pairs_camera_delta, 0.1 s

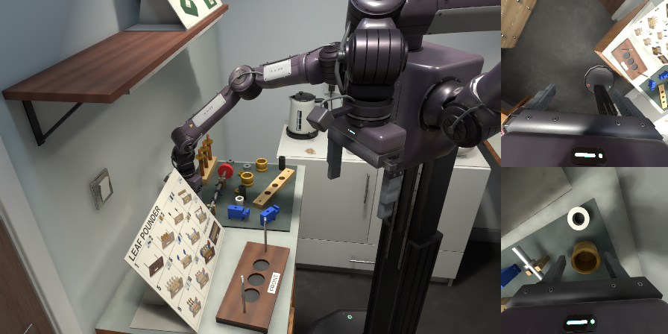R -231 131 1505, 4 85 52, -86 -24 46, 73. L 168 35 614, 4 85 52, -45 -45 77, 110. Base. Camera 930, -4 -85 -52

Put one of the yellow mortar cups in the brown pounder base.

R: position x=+0 y=+0 z=+0 rotation rx=+0.0 ry=+0.0 rz=+0.0 grip=-26 | L: position x=+0 y=+0 z=+0 | base forward=+0 left=+0 turn_left=+0.0
